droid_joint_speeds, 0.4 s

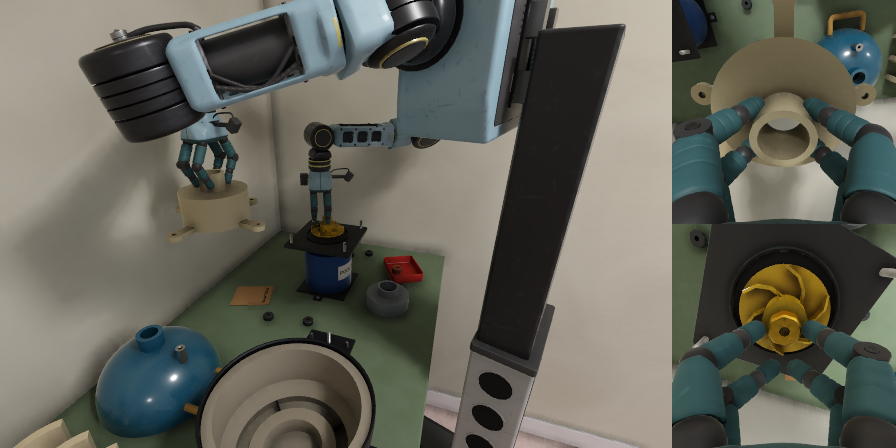R joints 38 19 -64 91 42 -93 -73, 425 -52 228, 0 0 -100, -67 74 0, 29, tips 19 -23 131, 19 23 131, -19 10 127, -19 -11 127. L joints 61 54 -62 106 75 -98 -34, 466 245 396, 0 0 -100, -17 99 0, 30, tips 18 23 130, 19 -23 130, -19 -25 130, -19 24 130. Torso joints 929. Base. Camera -152 631 594, 56 -73 -40, -80 -61 -1

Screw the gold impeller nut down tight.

[0.03, -0.09, -0.01, -0.10, -0.01, 0.01, 0.00, 0.76, 0.000, 0.012, 0.000, 0.000, -0.012, 0.000, 0.000, 0.006, 0.006, 0.000, -0.005, 0.003, 0.00, 0.00, 0.00, 0.00, 0.00, 0.00, 0.00, 0.87, 0.000, 0.000, 0.000, 0.000, 0.000, 0.000, 0.000, 0.000, 0.000, 0.000, 0.000, 0.000, 0.000, 0.000, 0.000, 0.000]
